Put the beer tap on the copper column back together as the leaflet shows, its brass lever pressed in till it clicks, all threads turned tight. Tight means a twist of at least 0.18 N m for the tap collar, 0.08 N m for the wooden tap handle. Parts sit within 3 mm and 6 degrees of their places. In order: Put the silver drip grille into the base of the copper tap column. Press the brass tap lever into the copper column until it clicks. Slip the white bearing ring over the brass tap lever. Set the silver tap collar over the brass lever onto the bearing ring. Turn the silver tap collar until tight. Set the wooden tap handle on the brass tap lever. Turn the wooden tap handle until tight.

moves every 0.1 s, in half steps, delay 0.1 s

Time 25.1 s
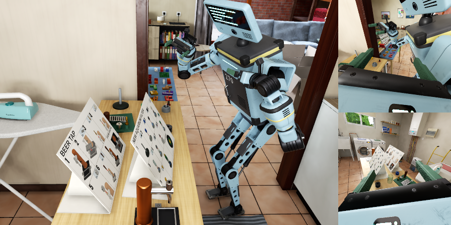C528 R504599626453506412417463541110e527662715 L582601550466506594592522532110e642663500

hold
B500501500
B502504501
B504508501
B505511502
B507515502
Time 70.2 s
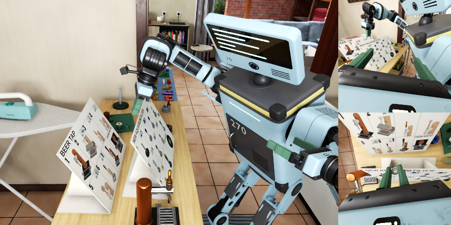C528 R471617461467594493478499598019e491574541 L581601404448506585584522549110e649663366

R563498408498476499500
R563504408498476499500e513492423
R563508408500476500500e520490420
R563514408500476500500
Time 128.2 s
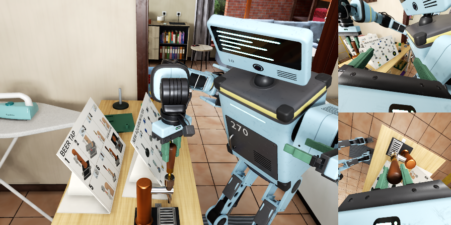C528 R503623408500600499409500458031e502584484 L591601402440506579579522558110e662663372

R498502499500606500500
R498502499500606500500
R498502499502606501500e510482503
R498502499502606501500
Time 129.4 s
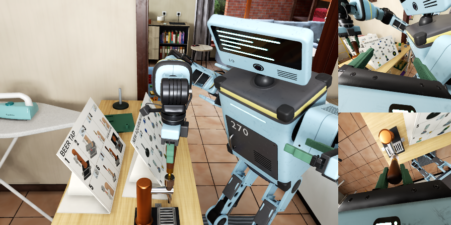C528 R504623408500600499542501591031e506576485 L591601402440506579579522558110e662663372

R498502501502606501500
R498502501502604501500e518480497
R498502501502586501500
R498502501502564501500
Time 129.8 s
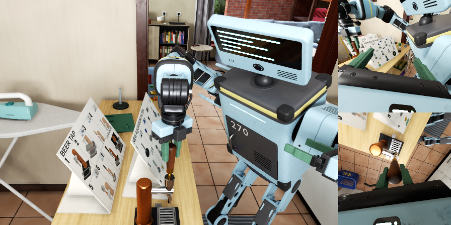C528 R504623408500600499592500539031e509572485 L591601402440506579579522558110e662663372

R498502501500536500500
hold
hold
R500500500500500500500
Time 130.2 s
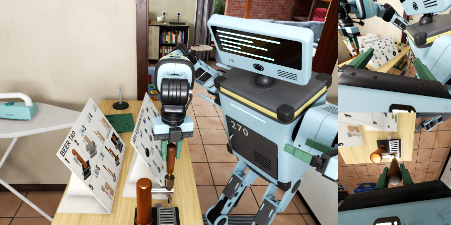C528 R504623408500600499597500523031e509571485 L591601402440506579579522558110e662663372

hold
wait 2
R498500501500474500510
R498502501500446500500
R498502499500420500500
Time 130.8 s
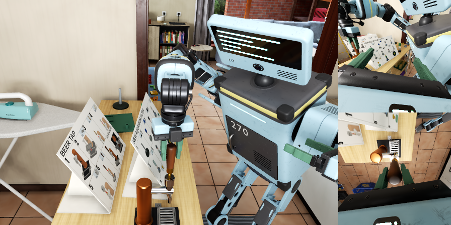C528 R503623408500600499593501536041e508572485 L591601402440506579579522558110e662663372

R501500498500402500500
R500500500500396500500
R500500500500394500500
R500500500500394500500
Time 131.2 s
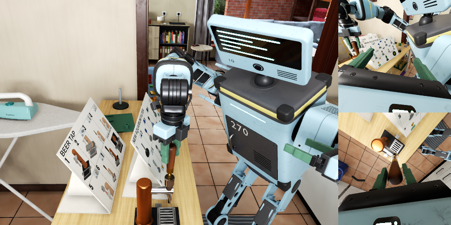C528 R503623408500600499545501589041e506576485 L591601402440506579579522558110e662663372

R500500500500394500500
R500500500500394500500
R502502501500392500500
R500500500500394500500
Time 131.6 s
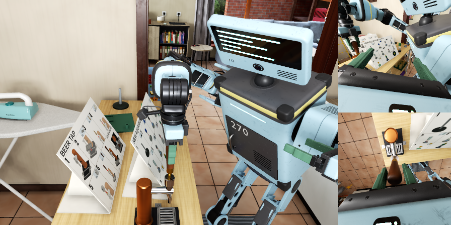C528 R503623408500600499457501590041e504579485 L591601402440506579579522558110e662663372

R500500500500394500500e496508499
R500500500500394500500
R500500500500394500500
R500500500500394500500
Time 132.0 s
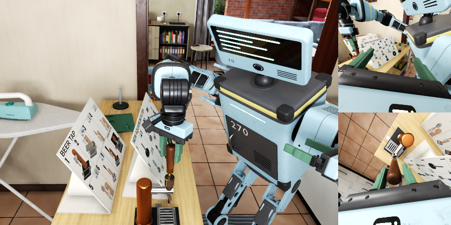C528 R503623408500600499408500540041e503582484 L591601402440506579579522558110e662663372

R500500500500396500500
R500500500501394498500
R500502500501394498500
R501500498500394500500
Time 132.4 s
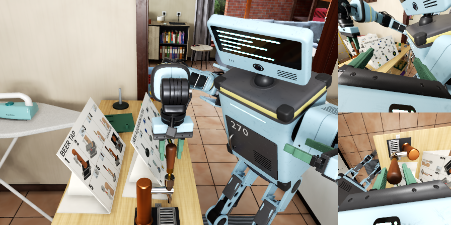C528 R503623408500600499408500461041e501585483 L591601402440506579579522558110e662663372

R500500500500394500500
R500500500500394500500e499506498
R500500500498394499500
R500500500500394500500
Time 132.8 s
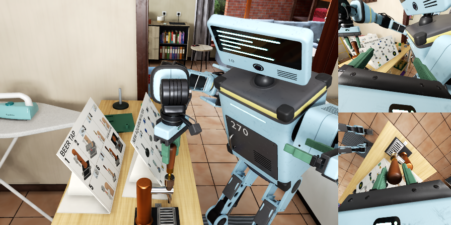C528 R503623408500600499474499404041e501586483 L591601402440506579579522558110e662663372

R500502500500394500500
R501500498500394500500
R500500500500394500500
R502500501500394500500
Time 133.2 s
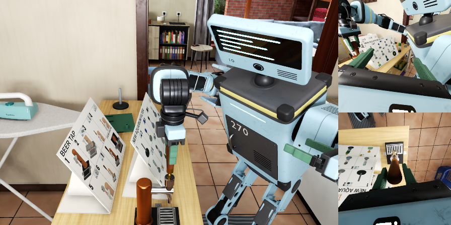C528 R503623408500600499543499410041e500589483 L591601402440506579579522558110e662663372

R500500500500396500500
R500500500500414500500
R500500500500440500485
R500500500500490500500
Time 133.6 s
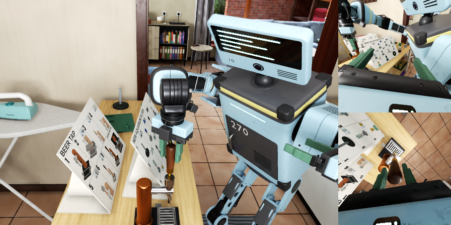C528 R503623408500600499591500459041e500590482 L591601402440506579579522558110e662663372

R500500500500540500500e501490502
R500500500500576500500
R500500500502596501500
R500500500500604500500
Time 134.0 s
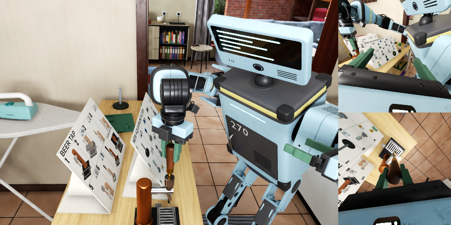C528 R503623408500600499564500423031e501588482 L591601402440506579579522558110e662663372

R500500500500606500500
R500500500500606500500
R500500500500606500500
R500500500500606500500
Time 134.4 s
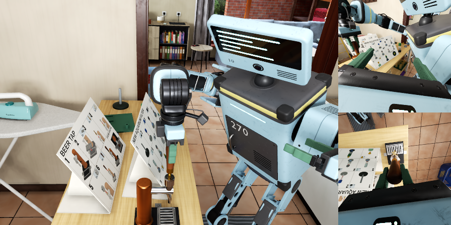C528 R503623408500600499498499400031e501587483 L591601402440506579579522558110e662663372

R500500500500606500500
R500500500500606500500
R500500500500606500500e505482504
R498500499500608500500
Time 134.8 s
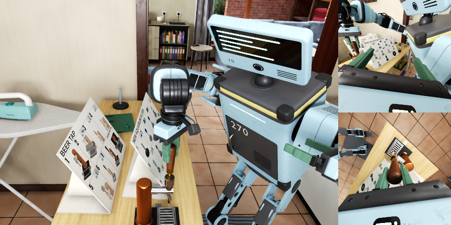C528 R504623408500600499420499440031e501584484 L591601402440506579579522558110e662663372

R498500499502606501500
R498500499502606501500
R498500499500606500500
R498500499500606500500
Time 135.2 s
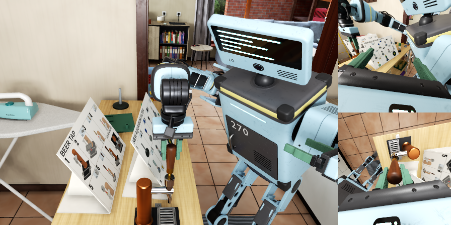C528 R504623408500600499400500507031e502582484 L591601402440506579579522558110e662663372

R498500499500606500500
R498500499500608500500
R498500499500608500500
R498500499502606501500
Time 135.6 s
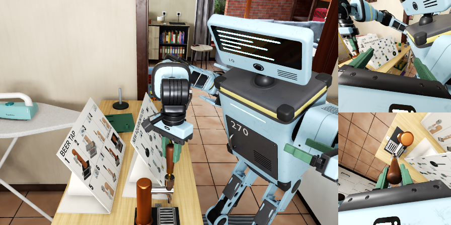C528 R504623408500600499437501577031e503580485 L591601402440506579579522558110e662663372

R498500499502606501500
R498500501500606500500e510480501
R498502501502606501500
R498502501502606501500
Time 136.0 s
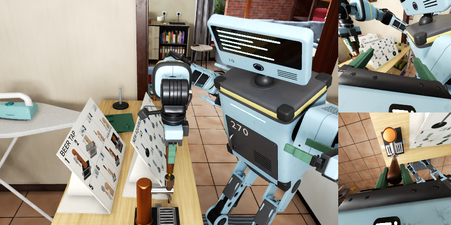C528 R504623408500600499512501599031e505576485 L591601402440506579579522558110e662663372

R498502501502606501500
R498502501502606501500
R498502501502604501500
R498502501502586501500
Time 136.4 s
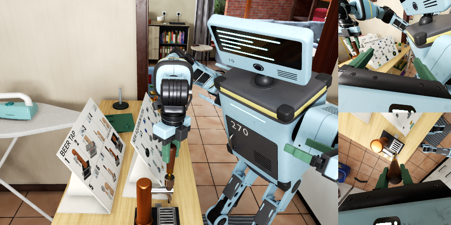C528 R504624408500600499580501560031e508573485 L591601402440506579579522558110e662663372

R498502501500564500500
R498502501500536500500
hold
hold
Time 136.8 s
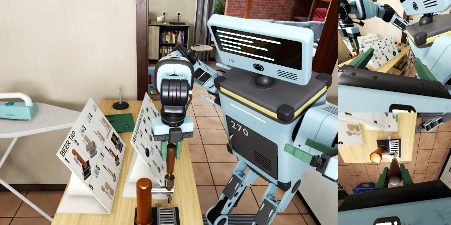C528 R504624408500600499597500524031e509572485 L591601402440506579579522558110e662663372

R498500501500474500510
R498500501500446500500
R498500501500420500500
R502502501500402500500
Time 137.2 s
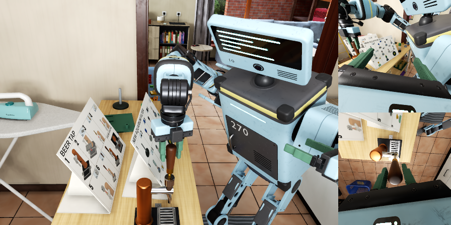C528 R503623408500600499587501549041e507574485 L591601402440506580579522558110e662663372

R502502501500394500500
R501500498500394500500
R500500500500394500500
R500500500500392500500e494510498
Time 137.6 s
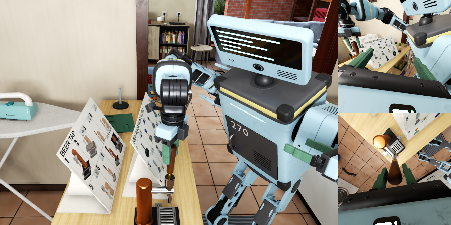C528 R503624408500600499526501596041e505577485 L591601402440506579579522558110e662663372

R500500500500394500500
R501500498500394500500
R500500500500394500500
R500500500500394500500
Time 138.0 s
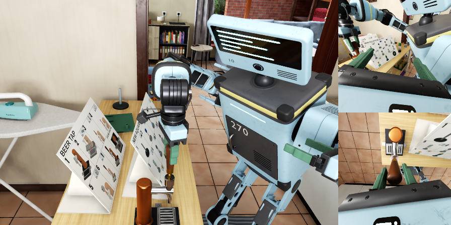C528 R503624408500600499448500585041e503580484 L591601402440506579579522558110e662663372

R500500500500394500500
R500502500500394500500
R500500500500394500500
R500500500498394499500e494508498
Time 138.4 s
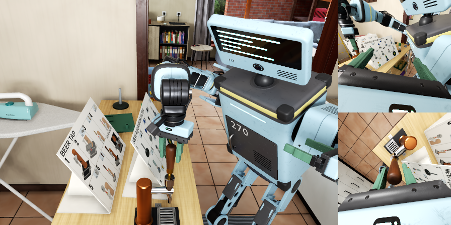C528 R503624408500600499402500521041e502583484 L591601402440506579579522558110e662663372

R500500500501394498500
R500500500500394500500
R500500500500394500500
R500500500500392500500
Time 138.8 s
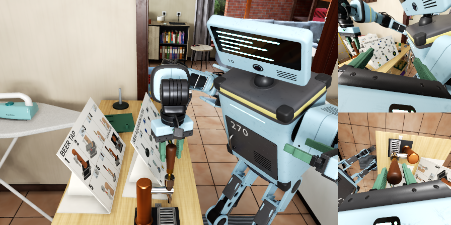C528 R503624408500600499423499436041e501585483 L591601402440506579579522558110e662663371

R500500500500394500500
R500500500500394500500e498506501
R500500500500394500500
R500500500501394498500
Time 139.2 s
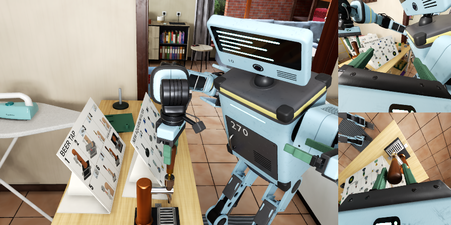C528 R503623408500600499484499401041e501587483 L591601402440506579579522558110e662663372

R500502500501394498500
R500500500500394500500
R500500500500394500500
R500500500500396500500
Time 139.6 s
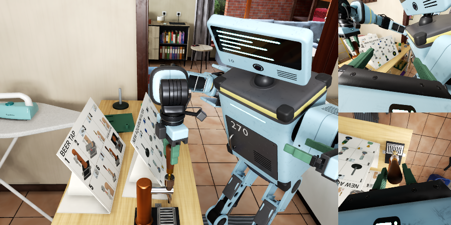C528 R503624408500600499560499420041e500589482 L591601402440506579579522558110e662663372

R500500500500412500500
R500500500500440500485
R501500498500490500500
R500500500500538500500
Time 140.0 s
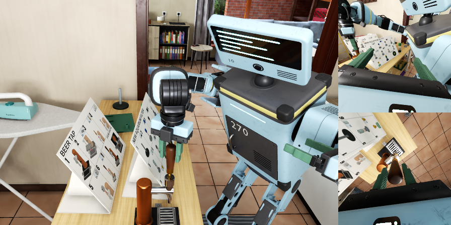C528 R503624408500600500592499461031e500590482 L591601402440506579579522558110e662663372

R500500500500576500500e501490504
R500500500500598500500
R500500500500606500500
R498500499500606500500
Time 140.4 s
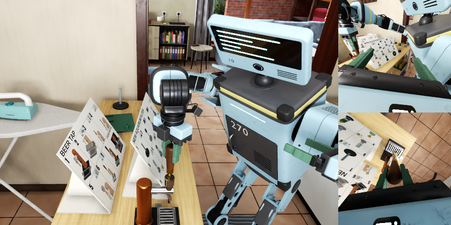C528 R503624408501600499547499412031e500588483 L591601402440506579579522558110e662663372

R498500499500606500500
R500500500502606501500
R500500500502606501500
R500500500500608500500
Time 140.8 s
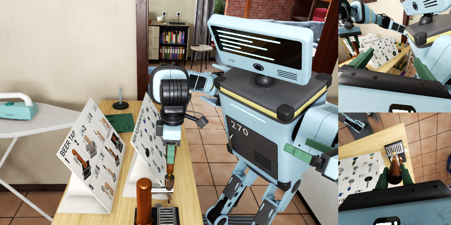C528 R503624408500600499479499402031e501587483 L591601402440506579579522558110e662663372

R500500500502608501500e507484506
R498500499502606501500
R498500499502606501500
R498500499500606500500
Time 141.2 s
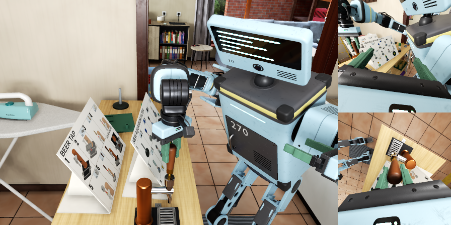C528 R503624408500600499410500457031e502584484 L591601402440506579579522558110e662663371

R498500499500606500500
R498500499500606500500
R498500499500606500500
R498500499500606500500
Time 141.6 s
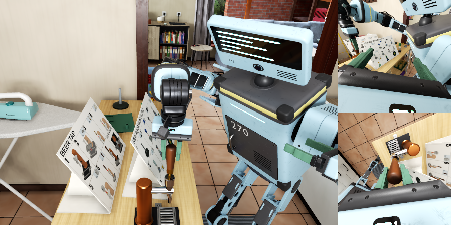C528 R504624408500600499404500526031e502582484 L591601402440506579579522558110e662663371

R498500499500606500500
R498500499502606501500
R498500499502606501500
R498500499500608500500e510480501
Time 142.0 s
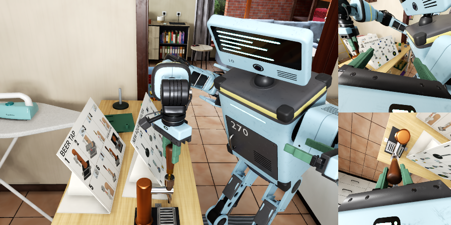C528 R504624408500600499461501592031e503580484 L591601402440506579579522558110e662663372

R498500499500606500500
R498502499502606501500
R498502501502606501500
R498502501502606501500
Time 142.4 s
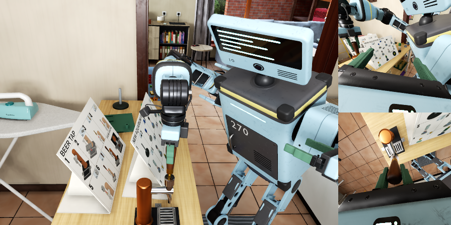C528 R504624408500600499540501592031e505576485 L591601402440506580579522558110e662663372

R498502501502606501500
R498502501502602501500
R498502501502586501500
R498502501502566501500
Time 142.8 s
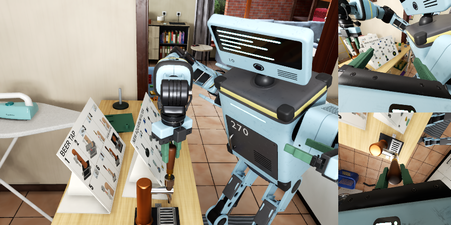C528 R504624408500600499589500546031e508573485 L591601402440506579579522558110e662663372

R498502501500536500500
hold
hold
R500500500500500500500
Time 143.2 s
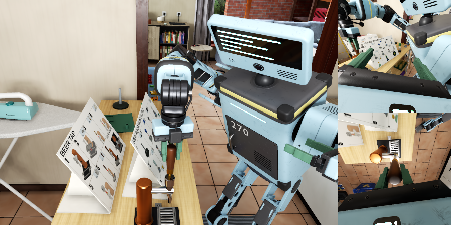C528 R504624408500600499597500524031e508573485 L591601402440506579579522558110e662663372

hold
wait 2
R498500501500474500510
R498500501500446500500
R498500501500420500500
